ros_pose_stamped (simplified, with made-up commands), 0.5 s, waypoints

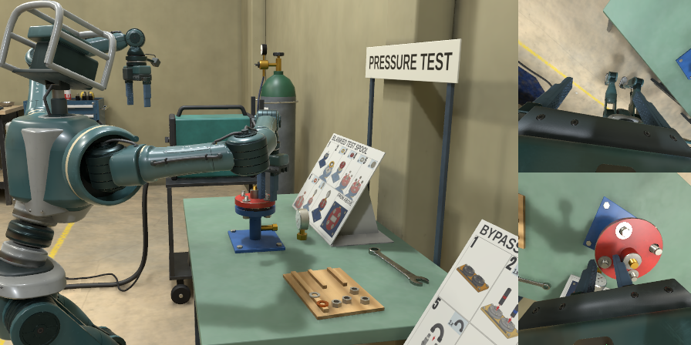R 493 -256 145, 1 1 -100, -19 98 0, 30. L 391 284 378, 0 0 -100, 0 -100 0, 110. Base. Camera -413 -1280 499, 64 74 -21, 76 -65 0
right_pose: {position: {x: 0.4932, y: -0.2563, z: 0.1447}, orientation: {x: -0.098, y: 0.995, z: 0.003, w: 0.005}}
right_gripper: {position: 0.0300}
left_pose: {position: {x: 0.3905, y: 0.2839, z: 0.3779}, orientation: {x: 1.000, y: 0.000, z: 0.000, w: 0.000}}
left_gripper: {position: 0.1100}
base: {forward: 0.0000, left: 0.0000, turn_left: 0.000}

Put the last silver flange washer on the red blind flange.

right_pose: {position: {x: 0.4915, y: -0.2591, z: 0.1782}, orientation: {x: -0.102, y: 0.995, z: -0.001, w: 0.008}}
right_gripper: {position: 0.0349}
left_pose: {position: {x: 0.3908, y: 0.2841, z: 0.3783}, orientation: {x: 1.000, y: 0.000, z: 0.000, w: 0.000}}
base: {forward: -0.0001, left: -0.0001, turn_left: 0.000}
